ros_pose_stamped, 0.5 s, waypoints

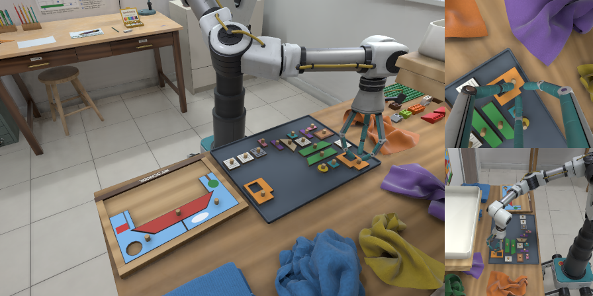R 617 67 773, 19 -1 -98, 44 -89 10, 22, tips 0 -17 199, 15 8 199, -15 8 199. Base. Camera 912 -582 1288, -66 39 -64, 52 86 -1
pose: {position: {x: 0.6166, y: 0.0672, z: 0.7729}, orientation: {x: 0.968, y: 0.231, z: 0.094, w: 0.029}}
gripper: {position: 0.0216}
thumb: {thumb_x: 0.0000, thumb_y: -0.0173, thumb_z: 0.1993}
index: {index_x: 0.0150, index_y: 0.0082, index_z: 0.1994}
middle: {middle_x: -0.0151, middle_y: 0.0082, middle_z: 0.1995}
base: {forward: 0.0000, left: 0.0000, turn_left: 0.000}

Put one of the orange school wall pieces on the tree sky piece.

pose: {position: {x: 0.6188, y: 0.0823, z: 0.7623}, orientation: {x: 0.965, y: 0.240, z: 0.099, w: 0.029}}
gripper: {position: 0.0213}
thumb: {thumb_x: 0.0000, thumb_y: -0.0168, thumb_z: 0.1995}
index: {index_x: 0.0149, index_y: 0.0077, index_z: 0.1992}
middle: {middle_x: -0.0151, middle_y: 0.0083, middle_z: 0.1994}
base: {forward: 0.0000, left: 0.0001, turn_left: 0.000}
